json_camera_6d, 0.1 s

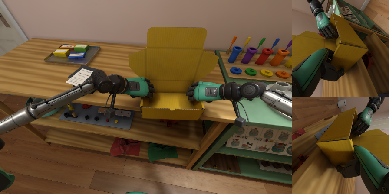R 224 5 599, 2 10 99, -100 -9 3, 4, tips 14 42 123, 21 61 123, 4 62 126, -12 64 121, -28 65 109. L -16 -6 597, 10 19 98, -99 7 8, 19, tips 14 -42 122, 21 -76 125, 4 -75 125, -12 -74 121, -28 -77 109. Base. Head 10 43. Camera 1335, -1 -67 -74
{"right": {"position": [0.224, 0.005, 0.599], "rotation": [-0.094, 0.990, -0.103, -0.995, -0.092, 0.026], "gripper": 0.004, "thumb": [0.014, 0.042, 0.123], "index": [0.021, 0.061, 0.123], "middle": [0.004, 0.062, 0.126], "ring": [-0.012, 0.064, 0.121], "little": [-0.028, 0.065, 0.109]}, "left": {"position": [-0.016, -0.006, 0.597], "rotation": [0.056, 0.979, -0.194, -0.994, 0.073, 0.083], "gripper": 0.019, "thumb": [0.014, -0.042, 0.122], "index": [0.021, -0.076, 0.125], "middle": [0.004, -0.075, 0.125], "ring": [-0.012, -0.074, 0.121], "little": [-0.028, -0.077, 0.109]}, "base": [0.000, 0.000, 0.000], "head": [0.176, 0.750]}

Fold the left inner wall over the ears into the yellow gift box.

{"right": {"position": [0.224, 0.011, 0.605], "rotation": [-0.090, 0.992, -0.090, -0.996, -0.088, 0.026], "gripper": 0.000, "thumb": [0.018, 0.064, 0.112], "index": [0.021, 0.053, 0.121], "middle": [0.004, 0.053, 0.122], "ring": [-0.012, 0.063, 0.121], "little": [-0.028, 0.063, 0.109]}, "left": {"position": [-0.008, -0.005, 0.596], "rotation": [0.025, 0.981, -0.192, -0.999, 0.032, 0.038], "gripper": 0.017, "thumb": [0.014, -0.041, 0.122], "index": [0.021, -0.077, 0.125], "middle": [0.003, -0.076, 0.125], "ring": [-0.012, -0.075, 0.121], "little": [-0.027, -0.076, 0.109]}, "base": [0.000, 0.000, 0.000], "head": [0.176, 0.748]}
